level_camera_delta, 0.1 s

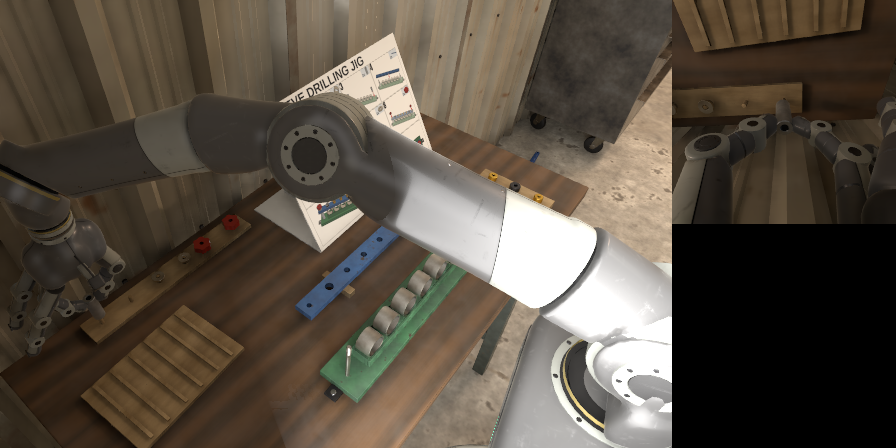R -398 725 527, -6 100 6, -72 0 -70, 13, tips 0 -19 175, 30 106 170, 0 17 177, -30 107 170. Base. Camera 816, 1 72 70, 100 -2 0

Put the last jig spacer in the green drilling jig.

R524480494500506500487t500517492i500492505m500474488r500492505 B500500500
